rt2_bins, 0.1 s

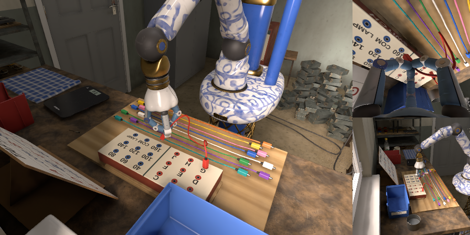R 539 -19 107, -4 14 -99, -25 96 14, 1, tips 0 -6 131, 9 3 133, -8 4 133. Base. Camera 968 264 521, -71 -41 -58, -52 85 3

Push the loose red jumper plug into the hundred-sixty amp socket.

0 128 128 127 129 129 128 255 128 128 128 128 128 128 128 128 128 128 128 128
